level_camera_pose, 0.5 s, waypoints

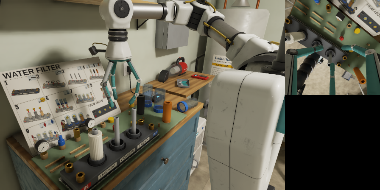R -75 260 583, 0 100 -1, 55 1 83, 64, tips 0 -38 199, 33 19 199, -34 19 200. Base. Camera 433, 1 38 93, 100 -2 0
R481565396500600499555501583064t500500500i500500500m500500500 B500500500

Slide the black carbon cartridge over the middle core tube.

R499576448500600500555500583064t500499500m500501500
